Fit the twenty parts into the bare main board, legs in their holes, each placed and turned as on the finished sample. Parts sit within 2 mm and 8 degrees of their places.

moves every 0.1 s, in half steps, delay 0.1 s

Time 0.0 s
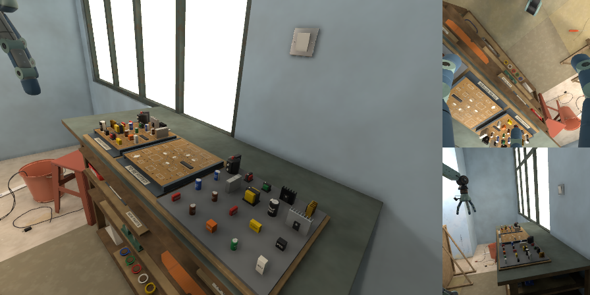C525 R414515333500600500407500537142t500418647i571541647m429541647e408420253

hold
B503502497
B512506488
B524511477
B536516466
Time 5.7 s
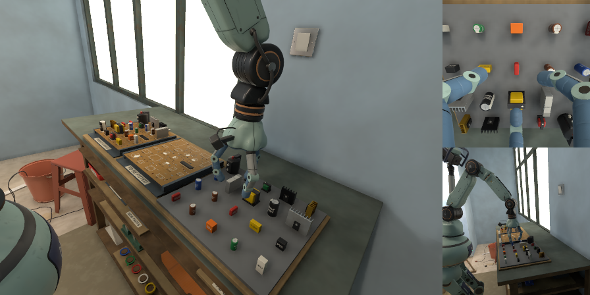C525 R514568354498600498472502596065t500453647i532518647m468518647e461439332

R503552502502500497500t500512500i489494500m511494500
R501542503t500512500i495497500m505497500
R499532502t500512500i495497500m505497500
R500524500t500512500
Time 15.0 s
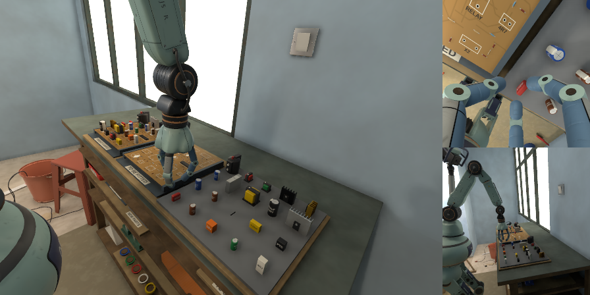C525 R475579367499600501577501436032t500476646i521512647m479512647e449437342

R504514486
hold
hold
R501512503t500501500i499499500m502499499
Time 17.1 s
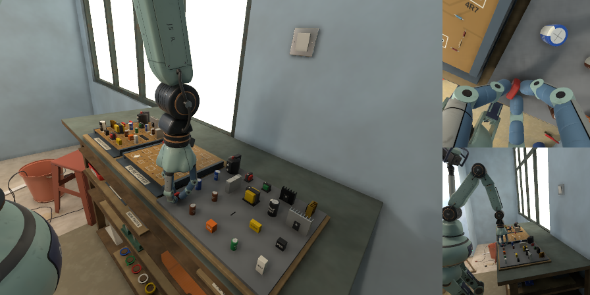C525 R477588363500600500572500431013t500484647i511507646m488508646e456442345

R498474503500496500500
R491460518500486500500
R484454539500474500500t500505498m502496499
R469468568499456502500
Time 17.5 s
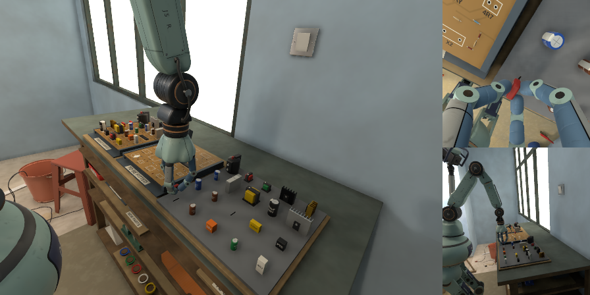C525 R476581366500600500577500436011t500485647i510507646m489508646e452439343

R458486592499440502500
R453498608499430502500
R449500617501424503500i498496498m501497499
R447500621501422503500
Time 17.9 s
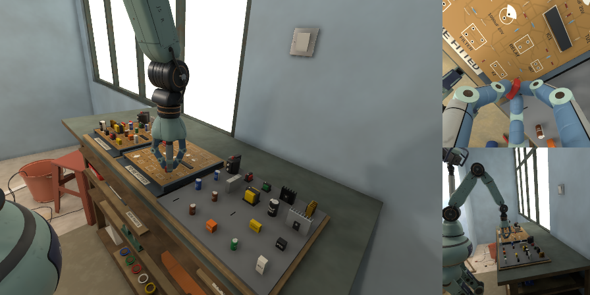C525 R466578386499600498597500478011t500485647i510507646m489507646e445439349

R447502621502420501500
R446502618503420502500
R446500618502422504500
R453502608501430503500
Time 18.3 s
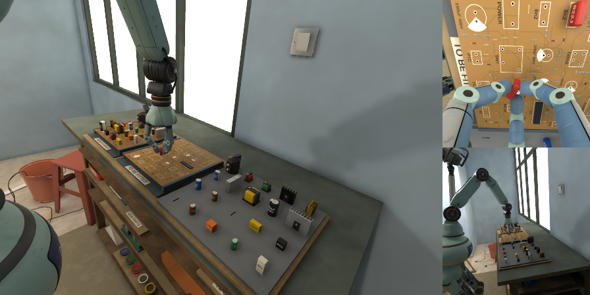C525 R454578412499600498593502537011t500485647i510507646m489507646e438445362

R458508592502440501500
R470514567502456501500i499496499m501496499
R484520539502474501500
R493514517502488501500
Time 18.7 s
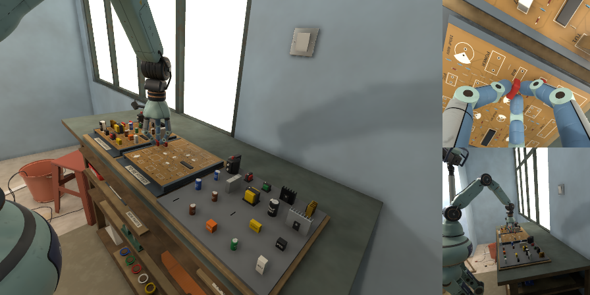C525 R446580430499600497571503570011t500485647i510507646m489507646e434453372

hold
R500500500502500501500
hold
hold
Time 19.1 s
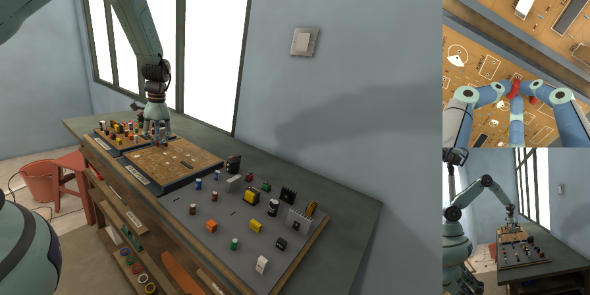C525 R446581431498600498569503573011t500485647i510507646m489507646e434455374

hold
R500502500499500502500
R502506501
R502508501499500502500
R502508501
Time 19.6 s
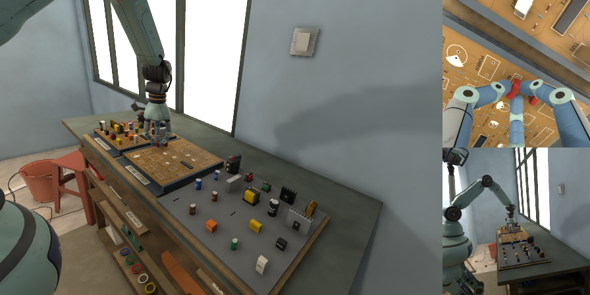C525 R446582432497600498569504573011t500485647i510507646m489507646e434456374

R500508500
R500508500
R500506500
R500506500
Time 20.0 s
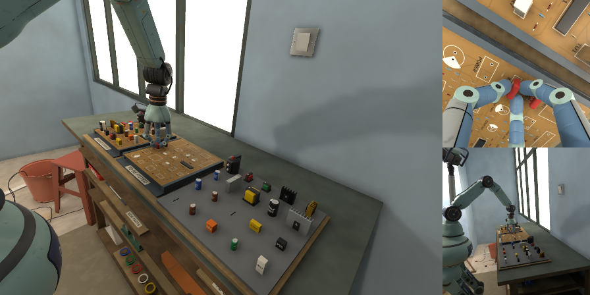C525 R446584432497600497569504573011t500485647i510507646m489507646e434457375

Ri496497498m504498498
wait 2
Rt500502499i499498499m501498499
Rt500499500i501500500m499500500
Rt500498500i503501500m497501500
Rt500496500i504502500m495502500
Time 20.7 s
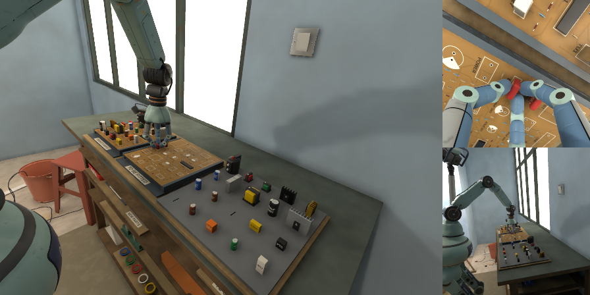C525 R446584432497600497569504573012t500484647i510508646m490508646e434458375

Rt500492500i510505500m490504501
hold
Rt500496500i506503501
Ri503501500
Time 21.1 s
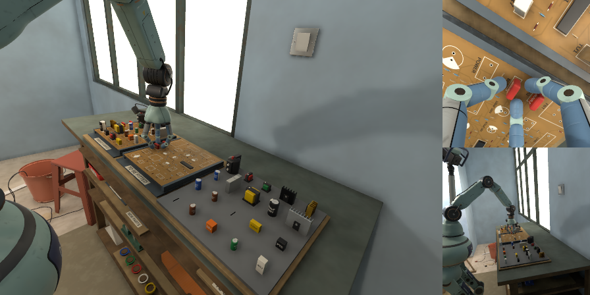C525 R446584432497600497569504573029t500476647i518512646m481511647e435458375

R501494498
R502482497500502500500
R512472486
R527466470500504500500t500501500
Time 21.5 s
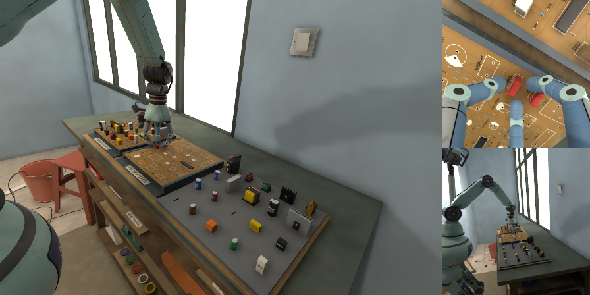C525 R446582431497600497569504572031t500476647i520512646m480512647e434457374

R549472448500510500500
R567486427498514499500
R580496411499514497500
R586500406501516498500
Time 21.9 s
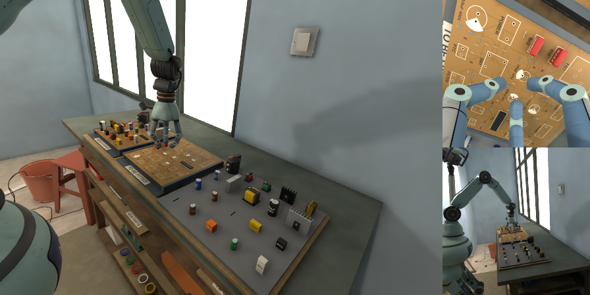C525 R458577418497600498574504567031t500477647i520512646m480512647e439450367

R586500403500516500500
R587500401498516499500
R588498403499516497500
R588500403499516497500
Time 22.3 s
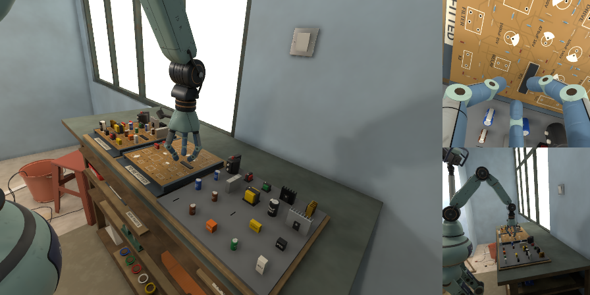C525 R477577397497600499582503557031t500477647i520512646m480512647e448445356

R587500404499516497500
R587500404498516499500
R588500403498516499500
R588500403499516497500
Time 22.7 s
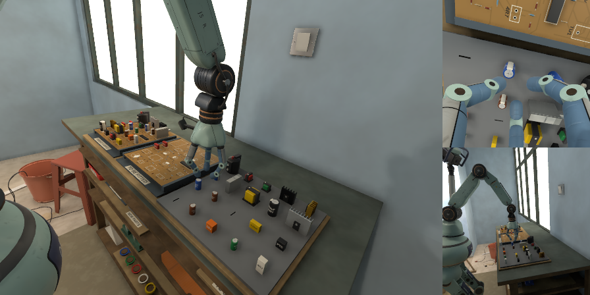C525 R497577376498600500588502547031t500477647i520512646m480512647e457443345

R587500404499516497500
R587500404498516499500
R584506409498516499500
R575514420499514497500
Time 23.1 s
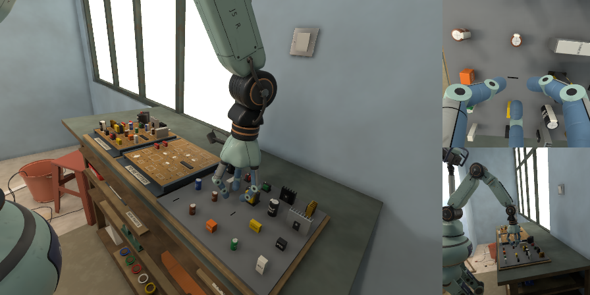C525 R516577354498600500593502536031t500477647i520512646m480512647e466445335

R559522436499510497500
R539528456498508499500
R522522478
R507510493
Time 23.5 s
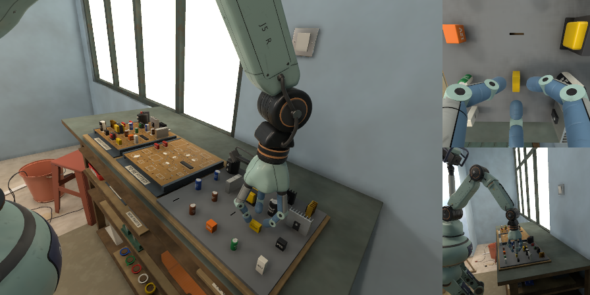C525 R527582342499600500596501529031t500477647i520512646m480512647e475450329

hold
hold
hold
R502510501t500505500i497498501m504497500
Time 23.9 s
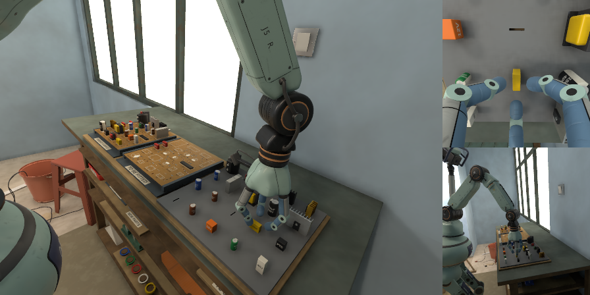C525 R528583342499600500596501529031t500477647i520512646m480512647e476451328

R502520501
R500522500i496497500m504498500
R500518500t500502499m503499499
Rt500500499m501500500
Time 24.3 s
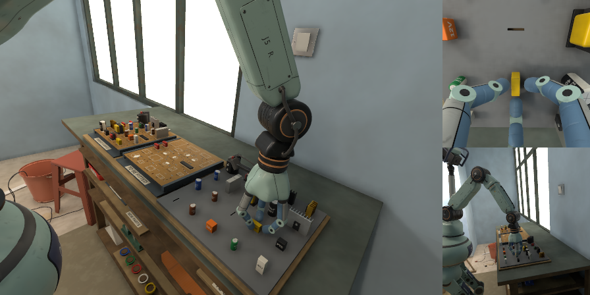C525 R528587342499600500596501529022t500482647i517510647m483509647e478453329

R500502500
Rt500499500
hold
Rt500504501i496498500m505497500
hold
Rt500504500i496498500m505497500
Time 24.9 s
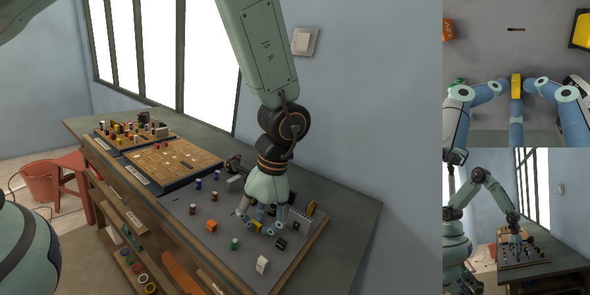C525 R528587342499600500596501529020t500482646i516509647m485509647e478454329

Rt500506500i496497500m505497500
Ri495497500m503498500
Rt500502499i498498499m503498498
R500500500t500503497i495497496m506497496
